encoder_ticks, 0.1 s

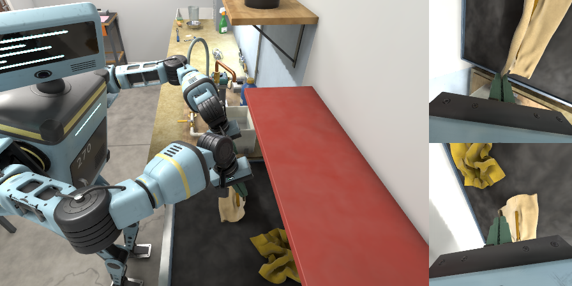R joints 120 26 -101 79 -94 70 -45, 637 -136 135, 41 7 -91, -90 -16 -41, 2. L joints 113 17 -94 81 73 -82 -15, 605 67 109, 41 6 -91, -90 -15 -42, 2. Torso joints 481. Base. Camera 590 -599 746, -6 74 -67, 100 9 0
3409,2345,898,2947,976,2842,1536,2,3333,2237,977,2970,2882,1119,1882,2,481,0,0,2048

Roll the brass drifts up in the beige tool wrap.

3410,2346,898,2948,976,2842,1537,0,3333,2239,978,2972,2882,1120,1883,0,481,0,0,2048
